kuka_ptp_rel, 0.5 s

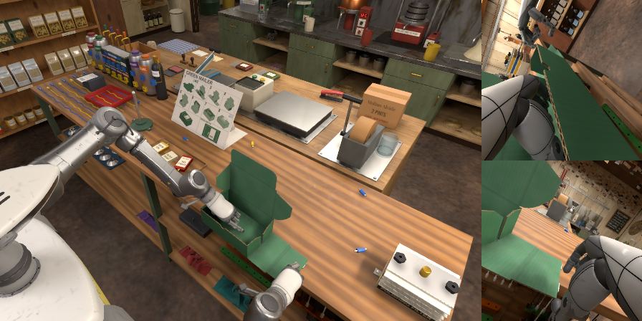R joints 15 59 -56 126 -16 -61 91, 546 -247 30, 37 11 -92, 93 -9 36, 30, tips 14 19 123, 17 83 123, 6 47 80, -11 43 71. L joints 80 48 -116 98 -8 -3 57, 618 56 13, 40 -4 -91, 4 100 -3, 74, tips 9 12 132, 16 -110 135, 7 -47 80, -11 -44 72. Torso joints 764. Base. Camera 101 -423 935, 58 48 -65, 64 -77 0

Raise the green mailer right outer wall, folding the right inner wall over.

R: PTP_REL {A1 -0.26, A2 -7.98, A3 1.12, A4 -9.06, A5 -8.94, A6 -1.94, A7 5.03}
R: GRIP(29.7)
L: PTP_REL {A1 -0.12, A2 -0.06, A3 0.05, A4 -0.14, A5 -0.02, A6 0.05, A7 -0.04}
L: GRIP(59.4)
L: SET_index({index_x 0.0, index_y -4.5, index_z -1.1})
